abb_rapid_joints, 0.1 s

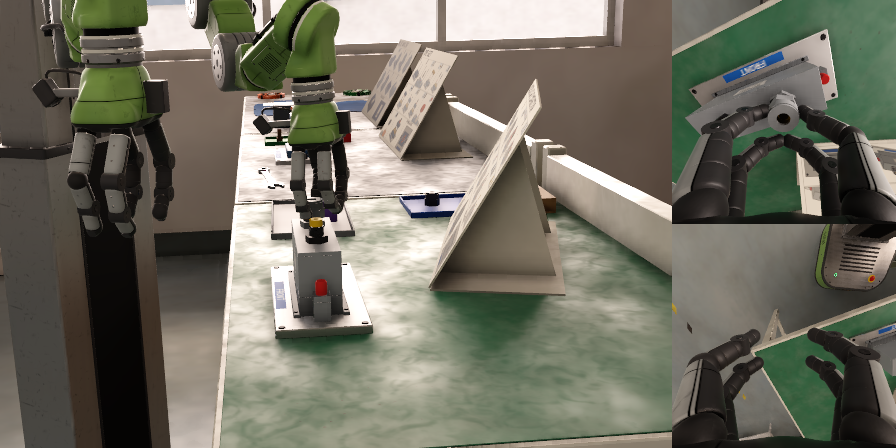R joints 49 -37 96 51 123 144 -23, 317 -470 207, 0 1 -100, -11 99 1, 52, tips 18 -34 147, 18 34 146, -18 34 147, -18 -33 146. L joints -45 -21 63 67 47 -135 10, 364 -71 127, 7 1 -100, -9 100 0, 27, tips 18 21 147, 18 -23 147, -18 -5 142, -18 6 142. Torso joints 788. Base. Camera 843 -1201 412, -37 90 -24, 93 37 -3
T_ROB_R: MoveAbsJ [49.3,-36.7,96.3,51.1,123.0,144.3,-22.9], vmax, fine, tool0;
T_ROB_R: g_MoveTo 51.9;
T_ROB_R: Set_thumb [18.4,-33.7,146.8];
T_ROB_R: Set_index [18.4,34.2,146.4];
T_ROB_R: Set_middle [-18.4,34.1,147.0];
T_ROB_R: Set_ring [-18.4,-33.4,146.2];
T_ROB_L: MoveAbsJ [-45.5,-21.5,63.2,66.8,46.8,-134.6,9.6], vmax, fine, tool0;
T_ROB_L: g_MoveTo 27.3;
T_ROB_L: Set_thumb [18.5,20.7,147.2];
T_ROB_L: Set_index [18.4,-22.6,146.9];
T_ROB_L: Set_middle [-18.4,-5.4,141.7];
T_ROB_L: Set_ring [-18.4,5.9,141.9];
Set_torso [787.7];
Set_base [0.0,0.0,0.0];

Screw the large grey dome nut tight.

T_ROB_R: MoveAbsJ [49.3,-36.9,96.3,51.3,123.0,144.2,-22.9], vmax, fine, tool0;
T_ROB_R: g_MoveTo 51.8;
T_ROB_R: Set_index [18.4,33.7,147.1];
T_ROB_R: Set_middle [-18.4,34.0,147.0];
T_ROB_R: Set_ring [-18.4,-33.8,146.3];
T_ROB_L: MoveAbsJ [-45.6,-19.7,59.2,70.4,48.8,-135.3,-16.8], vmax, fine, tool0;
T_ROB_L: g_MoveTo 12.6;
T_ROB_L: Set_thumb [18.5,0.2,138.8];
T_ROB_L: Set_index [18.4,5.2,135.6];
T_ROB_L: Set_middle [-18.4,5.2,136.2];
T_ROB_L: Set_ring [-18.4,-4.2,137.2];
Set_base [0.0,0.1,0.0];
